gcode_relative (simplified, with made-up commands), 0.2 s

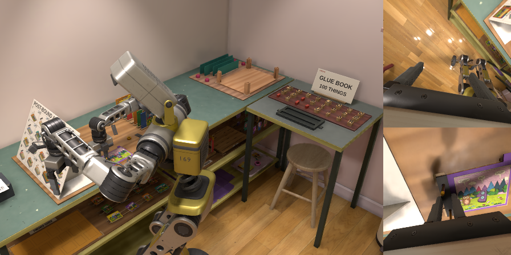R 413 -102 33, 0 0 -100, -50 -87 0, 22. L 271 378 329, 0 0 -100, 0 -100 0, 110. Base. Camera -422 1243 1185, 23 -81 -54, -96 -27 -1

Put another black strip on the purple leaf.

T1 G91 G1 X0.0 Y0.0 Z0.0 A0.0 B0.0 C0.0 S37.4
